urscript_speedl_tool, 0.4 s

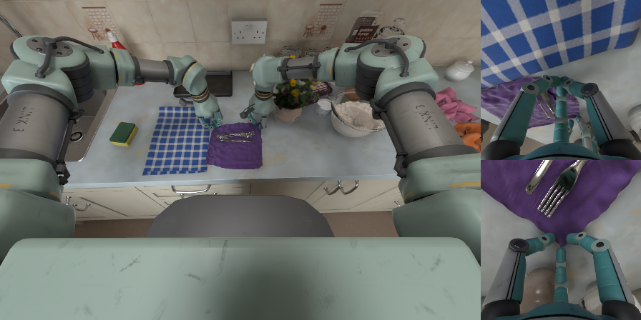R 77 552 493, 0 100 7, -21 -7 98, 22, tips 0 -19 147, 16 10 147, -16 10 147. L -103 552 486, 18 98 7, -26 -2 97, 0, tips 0 5 148, 7 -4 147, -6 -2 148. Base. Head 0 60. Camera 1486, 0 87 50, 100 0 0

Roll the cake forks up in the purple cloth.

speedl(in_tool([0.002, -0.004, 0.013, 0.04, 0.01, 0.02]), a=5) # right
rq_move(216) # right
set_thumb([0.000, 0.000, 0.000]) # right
set_index([0.000, 0.000, 0.000]) # right
set_middle([0.000, 0.000, 0.000]) # right
speedl(in_tool([0.001, 0.000, 0.000, 0.00, 0.00, 0.00]), a=5) # left
rq_move(154) # left
set_thumb([0.000, 0.000, 0.000]) # left
set_index([0.000, 0.000, 0.000]) # left
set_middle([0.000, 0.000, 0.000]) # left
set_base([0.000, 0.000, 0.000])
set_head([0.00, 0.00])
